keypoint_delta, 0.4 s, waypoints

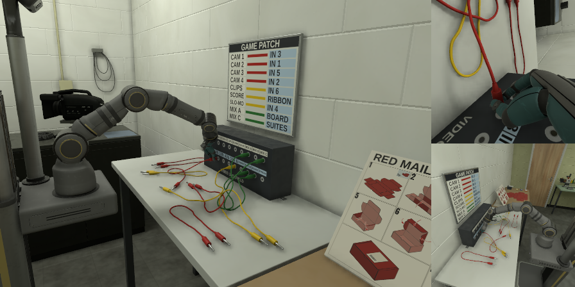R 4 383 1289, 52 84 17, -57 19 80, 0, tips 22 41 99, 13 60 106, 6 38 52. Base. Camera 459, 0 24 97, 100 -1 0

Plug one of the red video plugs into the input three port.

R491502505502499500503499500t498510495i503473490m500499501 B500500500
